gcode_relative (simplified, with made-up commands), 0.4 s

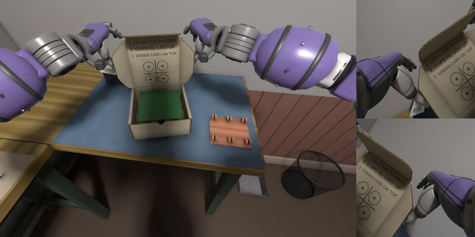R 645 -126 248, 61 19 -77, 73 23 64, 61, tips 19 -5 125, 15 99 126, 6 44 74, -10 40 66. L 644 129 248, 61 -18 -77, -73 23 -64, 90, tips 19 6 125, 23 -99 126, 7 -100 125, -10 -40 66. Base. Camera 99 -10 494, 66 -9 -75, -13 -99 0

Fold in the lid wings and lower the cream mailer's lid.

T1 G91 G1 X-26.2 Y30.2 Z-3.4 A0.0 B-3.7 C0.0 S61.8
T1 M100 (thumb) -2.6 -1.4 -0.4
T2 G91 G1 X-26.4 Y-30.0 Z-3.6 A-0.1 B-3.6 C0.0 S87.9
T2 M100 (thumb) -2.7 -0.5 0.0
